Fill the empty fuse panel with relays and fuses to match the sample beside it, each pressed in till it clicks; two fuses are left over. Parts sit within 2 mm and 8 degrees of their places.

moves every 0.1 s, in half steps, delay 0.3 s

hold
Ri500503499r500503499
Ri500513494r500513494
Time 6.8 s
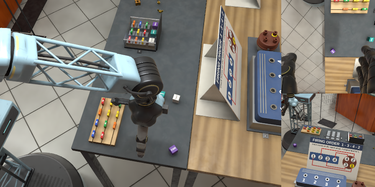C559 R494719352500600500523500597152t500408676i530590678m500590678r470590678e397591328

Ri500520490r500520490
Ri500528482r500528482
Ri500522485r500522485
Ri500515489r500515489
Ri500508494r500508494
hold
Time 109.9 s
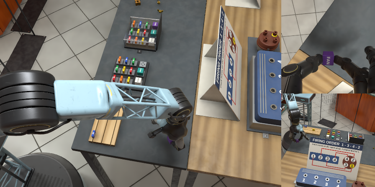C559 R516770365500600502460498592021t500477675i530597676m500521677r470602674e436628324

R470496606499562501500e481490597
R469500607500566500500i500498500
R470500603500570500500
R469498605501574499500
R470498606501574499500
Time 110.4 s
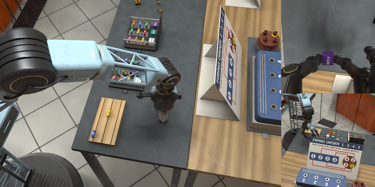C559 R509767393500600502513498599021t500477675i530596676m500521677r470602674e431623347

R470498606500574500500
R472498604500572500500
R469500605501572499500
R469500605501570499500
R469500605500566500500
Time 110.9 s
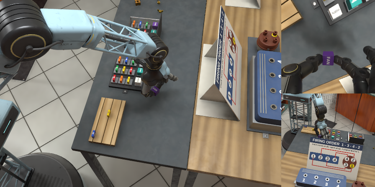C559 R501767420501600502572498570021t500477675i530594676m500521677r470602674e424623371

R470502606500562500500
R469506605501558499500
R470512600500554497500
R474520593500546497500
R478532580501536499500
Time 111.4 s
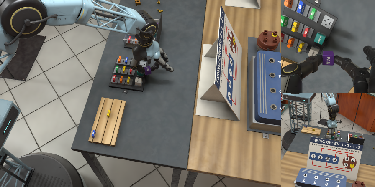C559 R493767448502600501599498515021t500477675i530594676m500521677r470602674e415628393

R486536547501522499500
R495534520501512499500
R497520506
R500506500
hold
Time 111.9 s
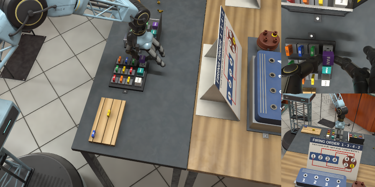C559 R487774467503600500598497482021t500477675i530594676m500521677r470602674e409638410

hold
R500500500
R501504499499502501500
R503506497499504501500
R503510497
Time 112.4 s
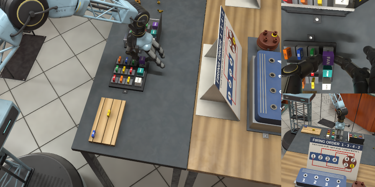C559 R487776467503600500598497481021t500477675i530594676m500521677r470602674e409640411

R500510497
R499510499
R499510499
R499512499
R499514499
